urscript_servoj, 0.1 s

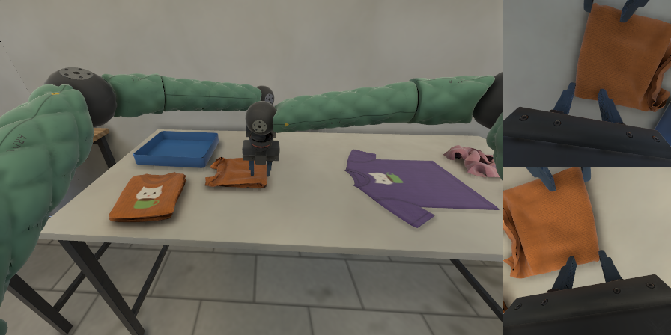R joints 109 35 -106 113 -90 78 83, 728 -57 61, 21 -2 -98, -8 -100 0, 43. L joints 106 13 -108 75 116 -86 -128, 857 -68 61, -17 1 -99, 8 100 0, 43. Torso joints 462. Base. Camera 153 -5 442, 85 -3 -53, -4 -100 0
servoj([1.9015, 0.6023, -1.8442, 1.9763, -1.5745, 1.3610, 1.4425]) # right
rq_move(156) # right
servoj([1.8463, 0.2287, -1.8856, 1.3080, 2.0271, -1.5034, -2.2297]) # left
rq_move(156) # left
set_torso([0.462])
set_base([0.000, 0.000, 0.0000])

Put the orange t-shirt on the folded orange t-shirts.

servoj([1.8917, 0.6030, -1.8493, 1.9763, -1.5863, 1.3542, 1.4440]) # right
servoj([1.8366, 0.2287, -1.8858, 1.3116, 2.0189, -1.4966, -2.2258]) # left
set_base([0.000, 0.000, -0.0002])
